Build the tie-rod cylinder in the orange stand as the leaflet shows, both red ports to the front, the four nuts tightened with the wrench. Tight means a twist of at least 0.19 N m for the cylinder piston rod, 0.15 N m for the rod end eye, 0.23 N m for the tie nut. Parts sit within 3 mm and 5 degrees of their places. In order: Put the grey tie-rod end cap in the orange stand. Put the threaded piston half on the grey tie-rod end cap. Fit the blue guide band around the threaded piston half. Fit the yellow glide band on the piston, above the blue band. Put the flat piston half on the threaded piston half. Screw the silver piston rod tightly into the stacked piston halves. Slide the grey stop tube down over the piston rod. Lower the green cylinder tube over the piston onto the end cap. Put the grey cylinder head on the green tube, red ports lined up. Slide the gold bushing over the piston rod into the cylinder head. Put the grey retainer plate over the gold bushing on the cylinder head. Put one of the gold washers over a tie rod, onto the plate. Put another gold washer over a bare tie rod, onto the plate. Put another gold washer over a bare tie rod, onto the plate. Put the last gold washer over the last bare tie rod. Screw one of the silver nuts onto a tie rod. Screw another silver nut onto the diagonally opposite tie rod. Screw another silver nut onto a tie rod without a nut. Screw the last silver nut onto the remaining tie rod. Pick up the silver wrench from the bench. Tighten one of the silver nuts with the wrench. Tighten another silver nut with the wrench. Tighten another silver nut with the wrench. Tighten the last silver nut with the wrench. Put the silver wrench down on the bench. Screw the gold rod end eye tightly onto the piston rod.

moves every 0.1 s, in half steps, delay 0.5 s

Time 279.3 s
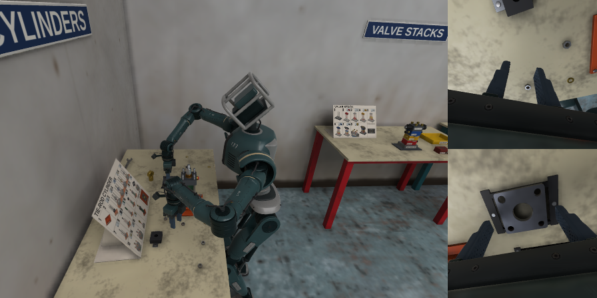C529 R424734575500600500488500599098e462645629 L455718459500600500540500591038e506655405

R501536502
R501528502
R500516500
hold
hold
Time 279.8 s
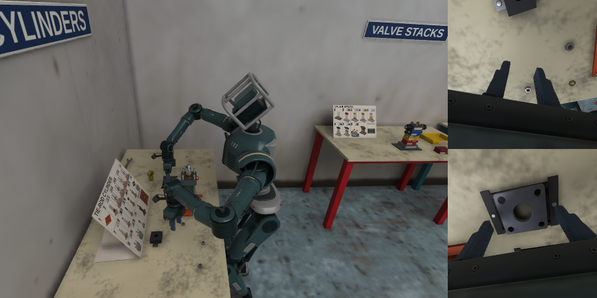C529 R423736575500600500489500599098e461647629 L455719459500600500540500592038e506655405

hold
R500498500500500500491
hold
R500500500500500500491
R500500500500500500491
